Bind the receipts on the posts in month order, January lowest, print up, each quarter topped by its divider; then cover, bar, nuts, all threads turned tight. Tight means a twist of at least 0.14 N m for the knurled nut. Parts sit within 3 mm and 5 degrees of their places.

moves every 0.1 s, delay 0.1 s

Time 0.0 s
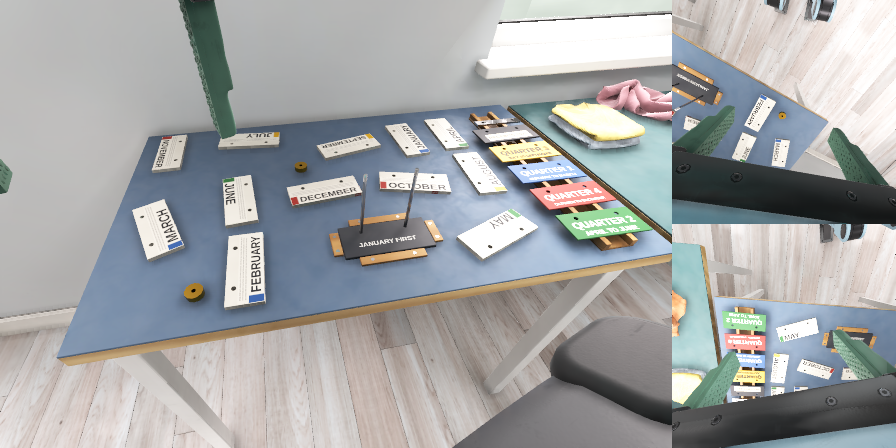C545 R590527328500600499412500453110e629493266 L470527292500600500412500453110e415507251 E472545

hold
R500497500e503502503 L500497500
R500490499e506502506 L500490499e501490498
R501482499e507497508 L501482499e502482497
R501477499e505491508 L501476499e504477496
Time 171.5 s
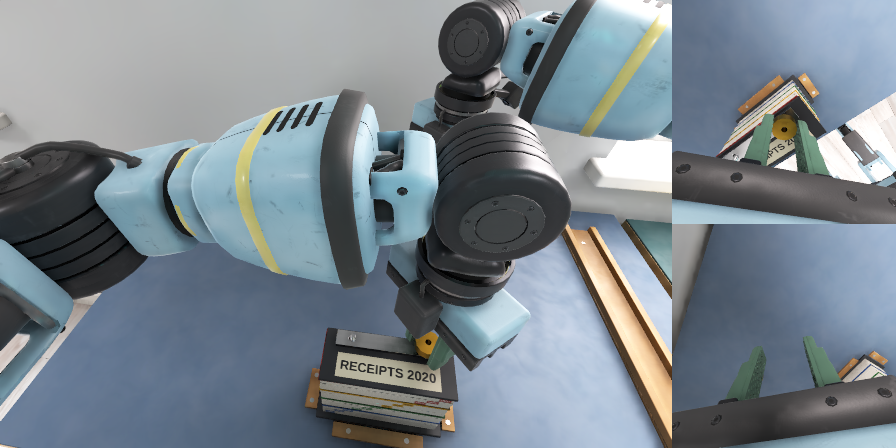C544 R539580349500600500559501419045e592531292 L525586291501600500542500409026e449543297 E500544

L500500501501508500500
hold
hold
L500500500500483500510
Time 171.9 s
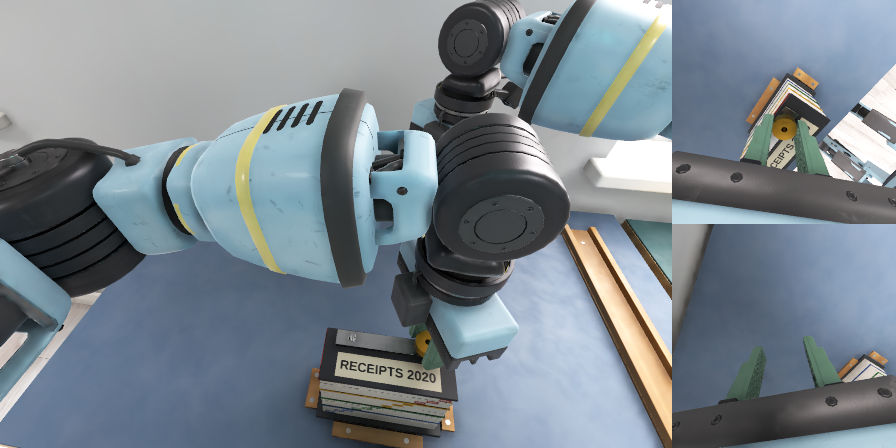C544 R539580349500600500559501419045e592531292 L525586291501600500521500402026e449543297 E500544

L500500500500465500500
L500500500500453500500
L500500500500446500500e500497500
L500500500500443500500
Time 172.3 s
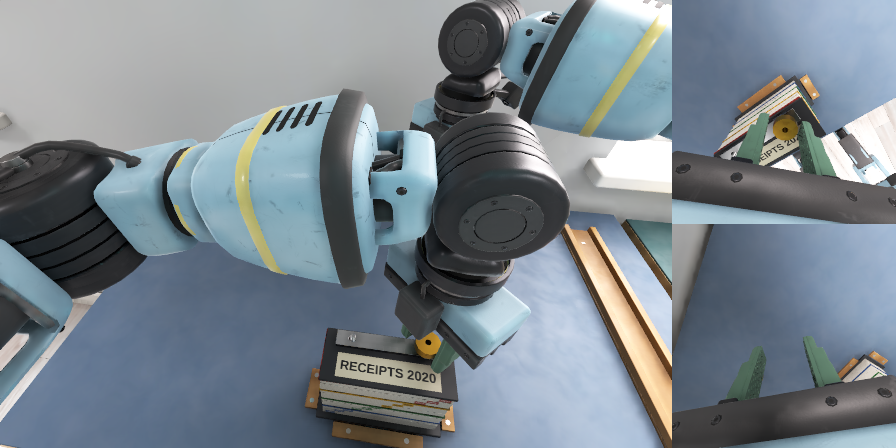C544 R539580349500600500559500419045e592531292 L525586291501600500562500422036e449544297 E500544

L500500500500442500500
L500500500500441500500
L500500500500442500500e500498500
L500500500499443500500
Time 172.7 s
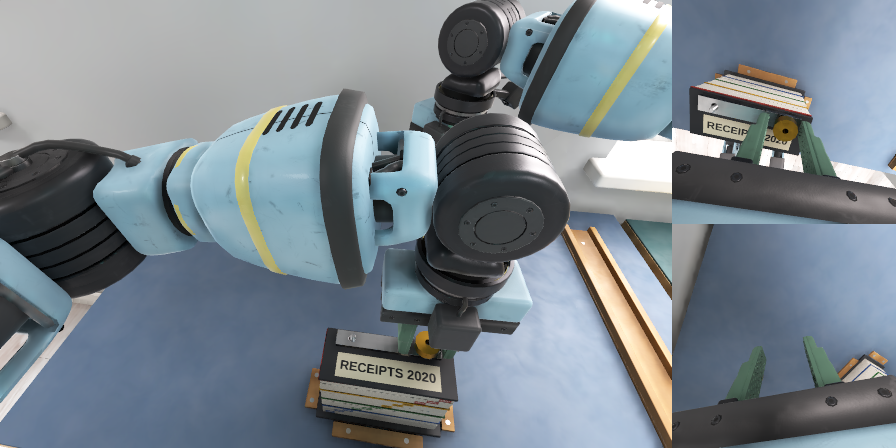C544 R539580349500600500559501419045e592531292 L525586291501600501600499499036e449544297 E500544

L500500500499442500500
L500500500500442500500
L500500500500442500500e500497500
L500500500500442500500
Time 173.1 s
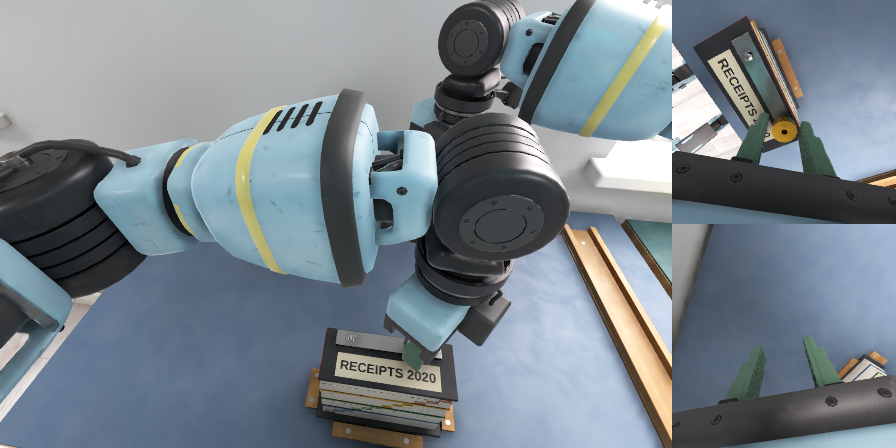C544 R539580349500600500559500419045e592531292 L525586291501600501565499576036e449544297 E500544

L499500500500441500500
L500500500499442500500
L500500500499442500500e500498500
L500500500500442500500
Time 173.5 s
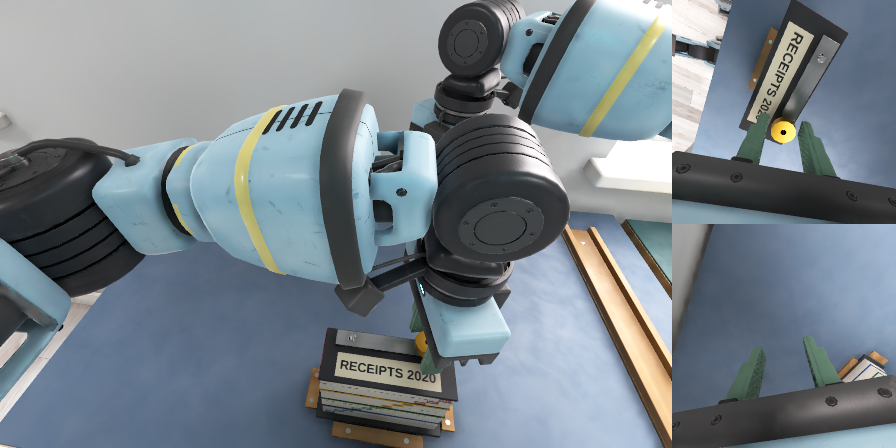C544 R539580349500600500559501419045e592531292 L525586291501600500482500598036e449544297 E500544

L500499500500442500500
L500500500500442500500
L500500500500441500500e500498500
L500500500500442500500
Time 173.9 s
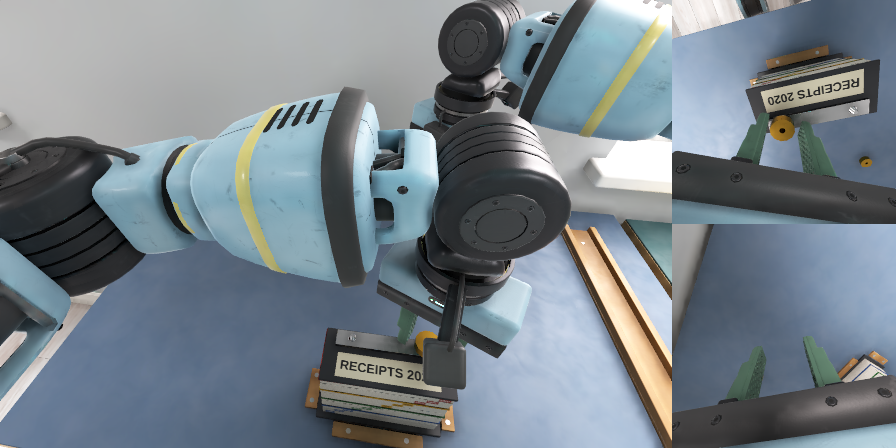C544 R539580349500600500559501419045e592531292 L525586291500600501412500548036e449543297 E500544

L500500500500442500500
L500500500500442500500e499498500
L500500500500443499500
L500500500500450499500
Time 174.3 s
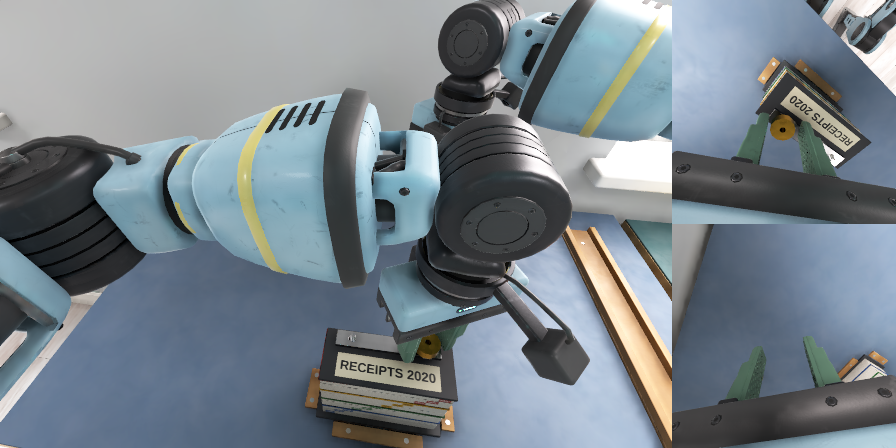C544 R539581349500600500559500419045e592531292 L525586291500600501408500462036e449542297 E500544

L500500500500459500500
L500500500500477500500
L500500500500493500500
hold
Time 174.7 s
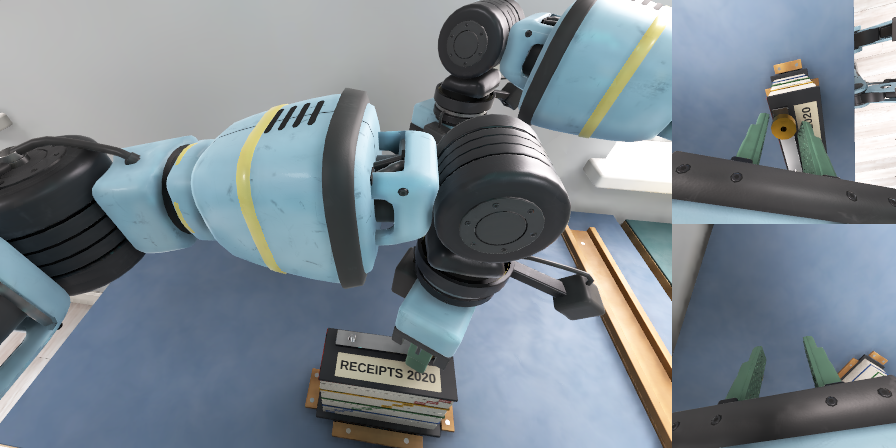C544 R539581349500600500559500419045e592531292 L525586291500600501445501417036e449543297 E500544

hold
L500500500500515500485
L500500500500532500500e500497500
L500500500500544500500
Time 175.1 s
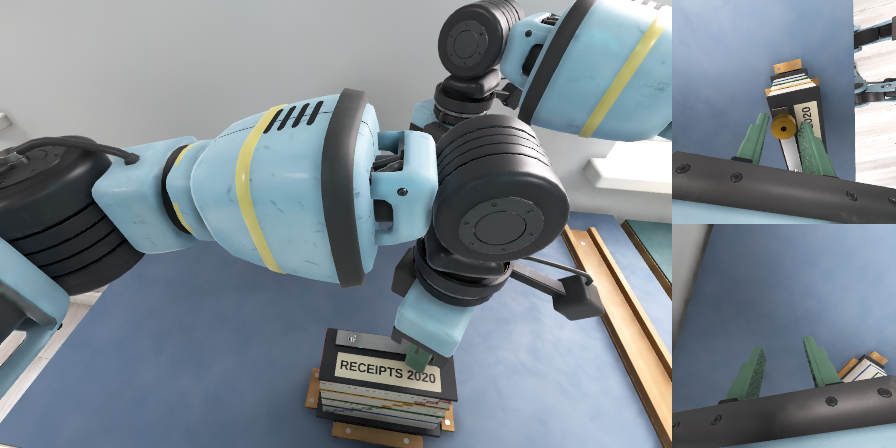C544 R539581349500600500559501419045e592531292 L525586291500600501438501422032e449543297 E500544

L500500499500551500500
L499500499500553500500
L499500499500553500493
L498500499500554501504e500498500
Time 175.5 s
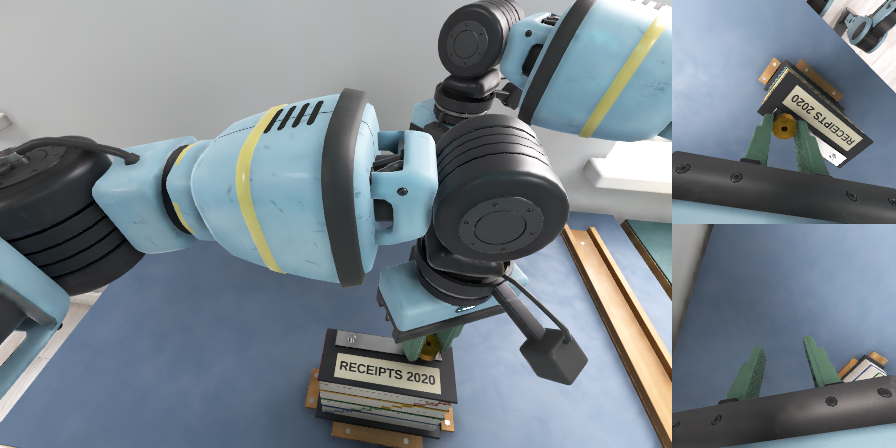C544 R539581349500600500559501419045e592531292 L525586291501600501402501483026e448543297 E500544

L498500500500554501500
L498500500500554501500
L497500500500551500500
L497500500500539500500
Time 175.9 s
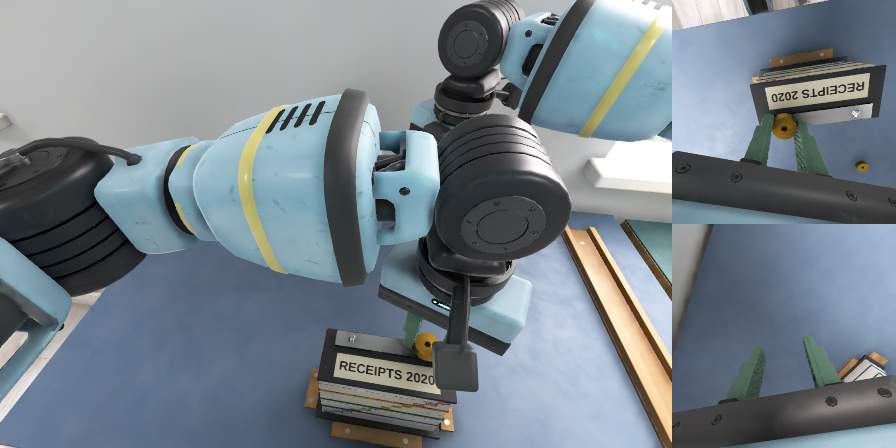C544 R539581349500600500559501419045e592531292 L526586291501600500420501560026e449543297 E500544

L497500500501525501500e500497500
L497501500501519501500
L497500500500518501500
L496500500500518501500
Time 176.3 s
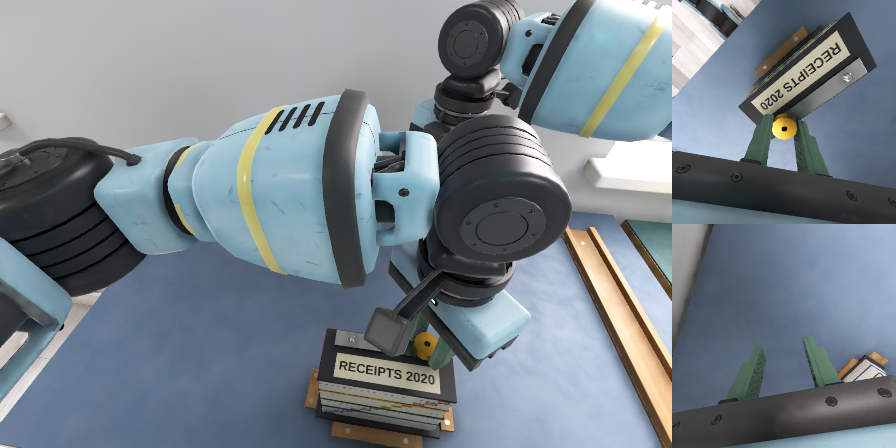C544 R539581349500600500559501419045e592531292 L526586291501600501456500590026e449543297 E500544

L496500500500520501500
L497501501500533501500
L497501501501546501500e501498500
L496500500501552501500
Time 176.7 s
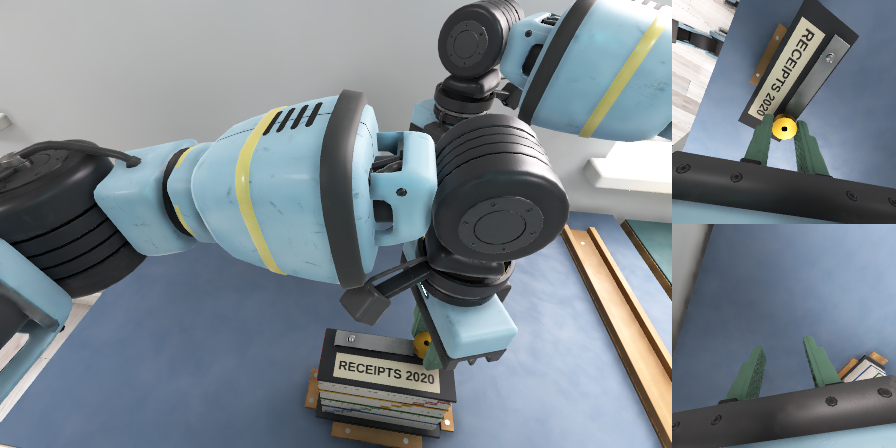C544 R539581349500600500559501419045e592531292 L526586291502600500492500600026e448544297 E500544

L496500501501553501500
L497501501501554501500
L497501502501554501500e500498500
L497500502501554501500
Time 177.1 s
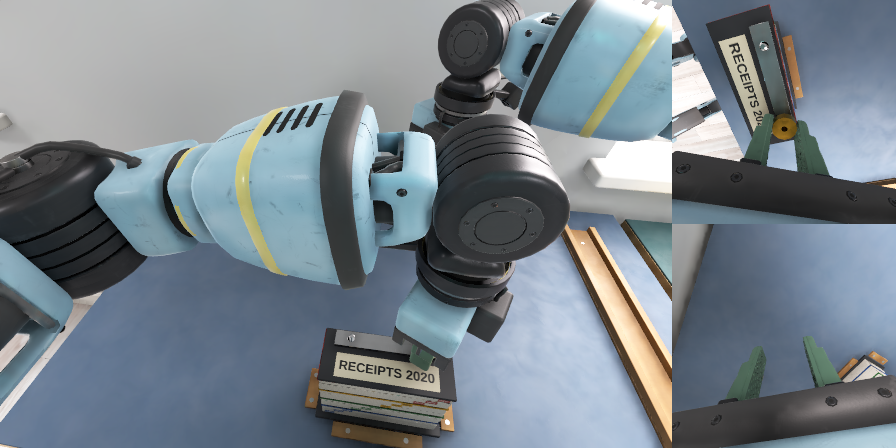C544 R539581349500600500559501419045e592531292 L526586290501600500567499575026e449544297 E500544

L497500502501553501500
L497500502501553501500
L498500502501552500500
L500500500500486500500
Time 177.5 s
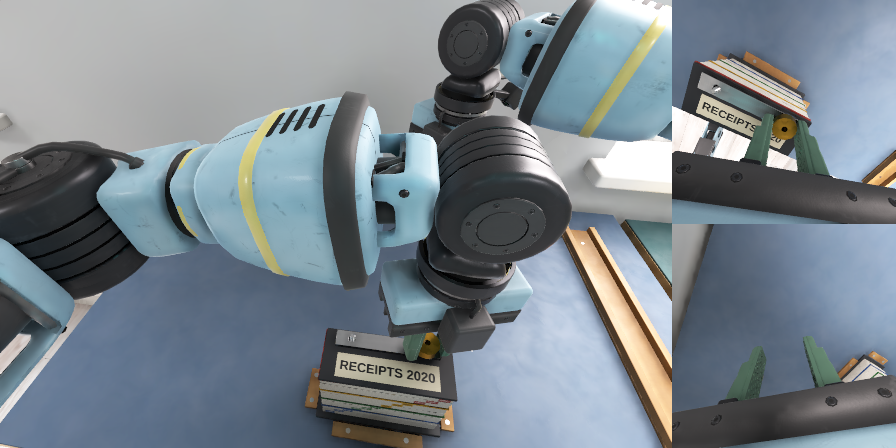C544 R539581349500600500559501419045e592531292 L525586291500600500600500502026e449544297 E500544

hold
hold
hold
hold
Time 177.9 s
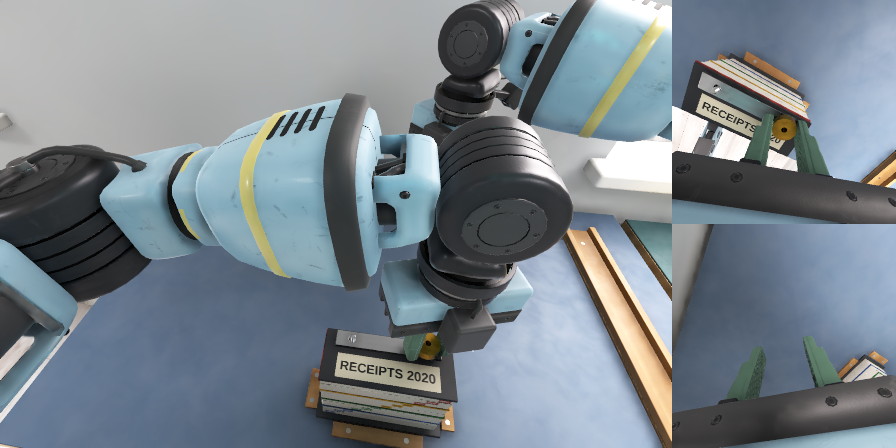C544 R539581349500600500559501419045e592531292 L526586290500600500599499514026e449545297 E500544

L500500500500508500500e499497500
L500500500500516500500
L500500500500513500500
hold
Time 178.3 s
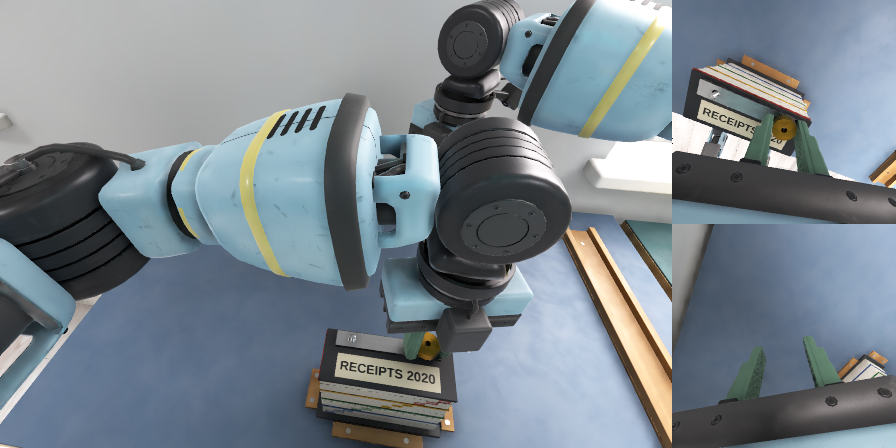C544 R539581349500600500559501419045e592531292 L526587291500600500600500502026e449544297 E500544

hold
L500500499500501500515
hold
L500500500
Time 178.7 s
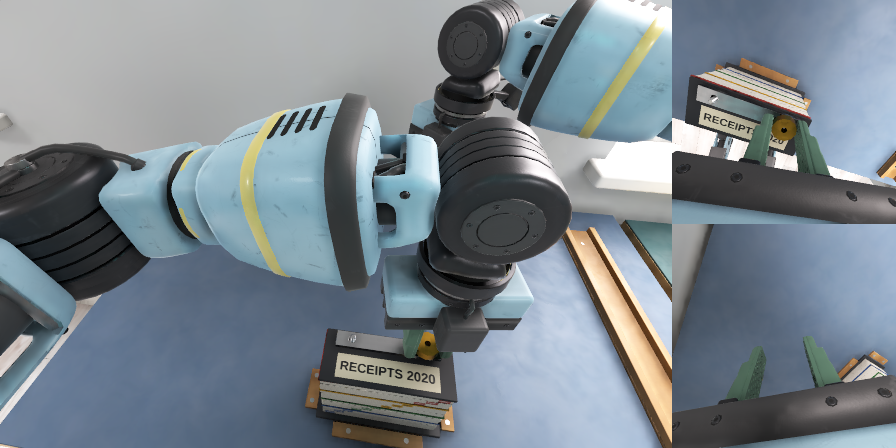C544 R539581349500600500559500419045e592531292 L526587290500600500600500498034e449544297 E500544

hold
hold
hold
R499500500 L499498500
R494500500 L495490500
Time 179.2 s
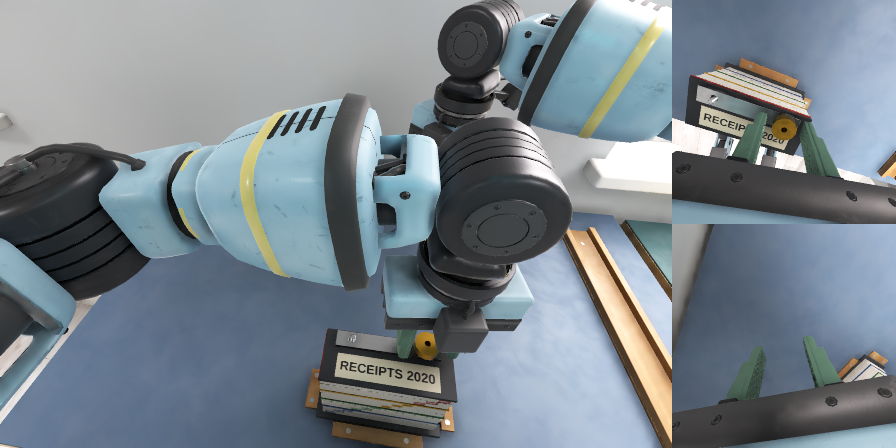C544 R539581349500600500559501419045e592531292 L526587290500600500600500498041e449544297 E500544

R484501500 L487483500500500500525e488483501
R465504500 L469484500e470484502
R447511500 L451490500e451493502
R438526500 L439495500e439488497
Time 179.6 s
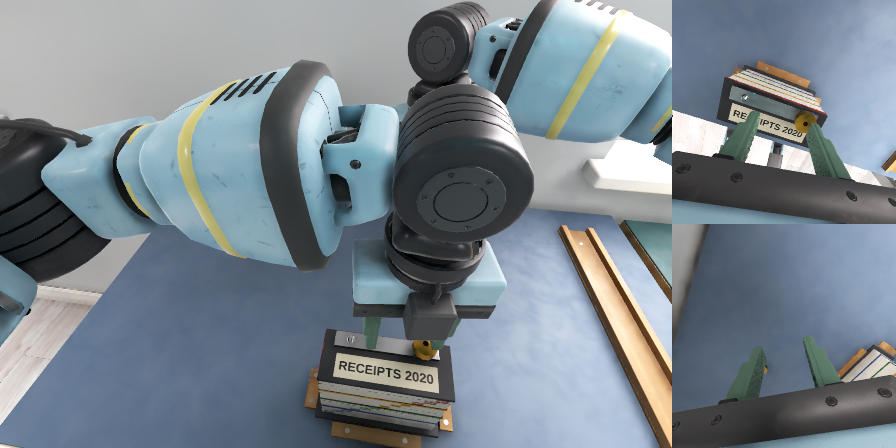C544 R528582349500600501559501419045e585531294 L516581291500600500600500498064e442540298 E500544

R439540500 L434498499e433489491
R444548500500500500500 L433499499
R450554499 L432502498499500500500
R464539500 L433499500
